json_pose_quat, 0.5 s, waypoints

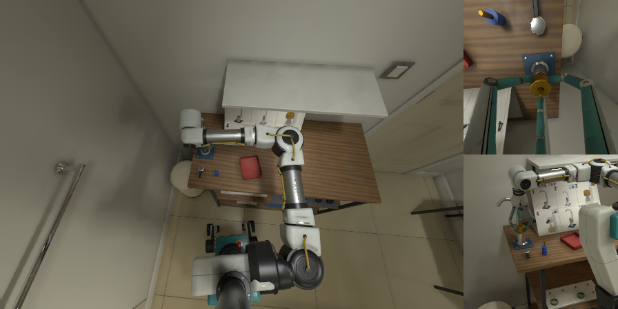R 611 121 96, 17 -2 -99, 68 73 10, 37, tips 0 -24 197, 19 13 197, -23 13 199. Camera 158 -6 945, 41 -3 -91, -7 -100 0
{"arm": {"position": [0.611, 0.121, 0.096], "rotation": [0.082, 0.369, 0.926, 0.023], "gripper": 0.037, "thumb": [0.000, -0.024, 0.197], "index": [0.019, 0.013, 0.197], "middle": [-0.023, 0.013, 0.199]}}

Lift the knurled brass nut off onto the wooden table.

{"arm": {"position": [0.613, 0.119, 0.098], "rotation": [0.002, 0.095, 0.996, 0.001], "gripper": 0.036, "thumb": [0.000, 0.012, 0.183], "index": [-0.025, -0.018, 0.172], "middle": [0.028, -0.013, 0.171]}}
